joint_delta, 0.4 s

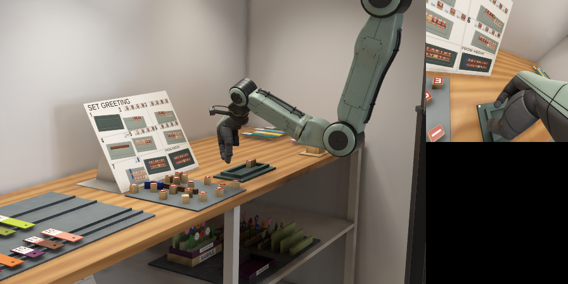R joints 31 8 106 -26 -87 41, 487 -337 930, 0 -1 -100, 22 -98 1, 14, tips 19 33 149, 21 80 150, 8 52 89, -14 48 79. Torso joints 734. Base. Camera 586 1801 1419, -3 -98 -20, -100 2 1

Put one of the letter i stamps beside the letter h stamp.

R352567386386357805499t500500500i500499500m500500500r500500500 B500500500
